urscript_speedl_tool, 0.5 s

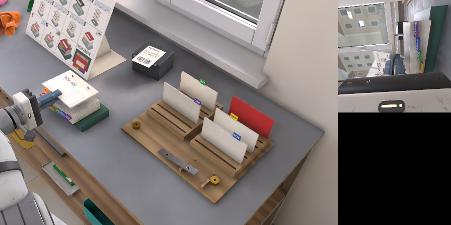R -295 726 791, 69 1 72, 0 100 -1, 4. Camera 826, 4 70 71, 100 -6 0

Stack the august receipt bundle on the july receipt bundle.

speedl(in_tool([0.001, 0.010, -0.001, -0.01, 0.00, 0.00]), a=5)
rq_move(255)
